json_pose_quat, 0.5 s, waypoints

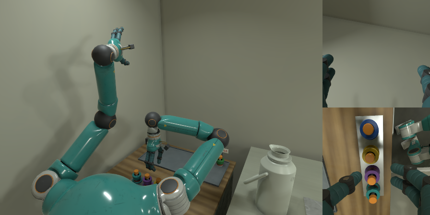R 364 -123 184, 0 1 -100, -92 38 0, 44, tips 0 -31 145, 12 30 146, -12 30 147. L 461 10 731, 100 2 8, 8 -12 -99, 126, tips 0 75 145, 12 -74 147, -12 -74 147. Base. Camera -436 -297 756, 93 15 -33, 15 -99 -5
{"right": {"position": [0.364, -0.123, 0.184], "rotation": [0.001, -0.555, 0.832, 0.003], "gripper": 0.044, "thumb": [0.000, -0.031, 0.145], "index": [0.012, 0.030, 0.146], "middle": [-0.012, 0.030, 0.147]}, "left": {"position": [0.461, 0.010, 0.731], "rotation": [0.492, -0.512, 0.445, -0.546], "gripper": 0.126, "thumb": [0.000, 0.075, 0.145], "index": [0.012, -0.074, 0.147], "middle": [-0.012, -0.074, 0.147]}, "base": [0.000, 0.000, 0.000]}

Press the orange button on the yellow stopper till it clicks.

{"right": {"position": [0.362, -0.123, 0.187], "rotation": [0.000, -0.555, 0.832, 0.004], "middle": [-0.012, 0.030, 0.146]}, "left": {"position": [0.461, 0.009, 0.731]}}
